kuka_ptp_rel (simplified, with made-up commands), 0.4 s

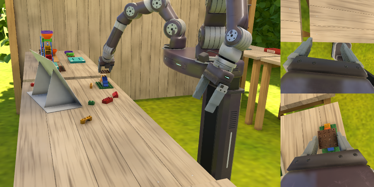R joints 41 35 59 58 84 -31 137, 365 -605 116, 0 -68 -73, -100 0 0, 63. L joints 71 25 14 112 41 37 70, 262 496 244, 37 -13 -92, -10 -99 10, 94. Torso joints 759. Base. Camera 753 1294 543, -31 -91 -29, -95 31 3

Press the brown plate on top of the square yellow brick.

R: PTP_REL {A1 2.75, A2 6.37, A3 -3.66, A4 -4.28, A5 0.02, A6 1.47, A7 -2.82}
R: GRIP(52.6)
